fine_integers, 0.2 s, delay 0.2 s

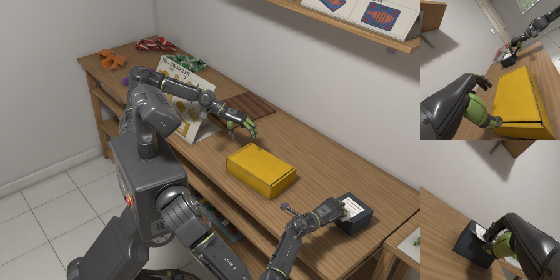R 615 -271 923, 71 7 -70, 70 9 71, 7, tips 15 33 125, 24 54 126, 6 55 125, -10 40 66, -22 39 60. L 485 184 1001, 27 -31 -91, -58 70 -42, 75, tips 15 -2 124, 24 -92 125, 7 -91 126, -10 -40 66, -22 -39 60. Base. Camera -226 -966 2022, 34 71 -61, 90 -44 0
61465,-27125,92337,16642,18673,7664,651,1480,3297,12470,2414,5368,12600,630,5528,12525,-971,4043,6583,-2168,3919,5955,48470,18394,100095,-10045,27517,-5946,7453,1509,-214,12437,2375,-9205,12522,657,-9128,12551,-1007,-4006,6613,-2159,-3930,5991,0,0,0

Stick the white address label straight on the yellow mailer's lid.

61475,-27127,92273,16652,18683,7655,0,1691,5207,11839,2155,4638,12223,568,4313,12045,-969,4043,6204,-2055,4018,5626,48457,18370,100106,-10050,27521,-5964,7459,1511,-202,12435,2371,-9263,12515,656,-9108,12563,-1012,-4014,6636,-2136,-3932,6003,4,-10,-1
